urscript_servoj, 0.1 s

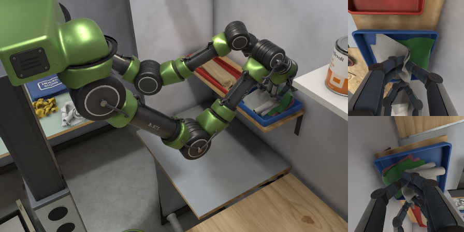R joints 4 35 100 4 -86 -169, 704 -229 1274, 15 16 -97, -98 17 -13, 0, tips 0 -5 146, 12 0 146, -12 7 148. L joints -31 48 74 -12 -73 -151, 709 -149 1273, 13 -22 -97, 99 -6 15, 0, tips 0 6 145, 12 -8 146, -12 -10 146. Torso joints 816. Base. Camera -50 -884 1997, 35 68 -64, 86 -50 -7
servoj([0.0613, 0.6090, 1.7390, 0.0624, -1.5036, -2.9508]) # right
rq_move(255) # right
set_thumb([0.000, -0.005, 0.146]) # right
set_index([0.012, 0.000, 0.146]) # right
set_middle([-0.012, 0.007, 0.148]) # right
servoj([-0.5410, 0.8295, 1.2969, -0.2115, -1.2807, -2.6332]) # left
rq_move(255) # left
set_thumb([0.000, 0.006, 0.145]) # left
set_index([0.012, -0.008, 0.146]) # left
set_middle([-0.012, -0.010, 0.146]) # left
set_torso([0.816])
set_base([0.000, 0.000, 0.0000])

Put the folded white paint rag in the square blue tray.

servoj([0.0629, 0.6279, 1.6752, 0.0645, -1.4721, -2.9532]) # right
set_thumb([0.000, 0.013, 0.136]) # right
set_index([0.012, -0.010, 0.141]) # right
set_middle([-0.012, -0.010, 0.140]) # right
servoj([-0.5300, 0.8601, 1.2158, -0.2019, -1.2420, -2.6321]) # left
set_thumb([0.000, -0.009, 0.137]) # left
set_index([0.012, 0.004, 0.141]) # left
set_middle([-0.012, 0.003, 0.141]) # left
set_base([0.000, 0.000, -0.0002])
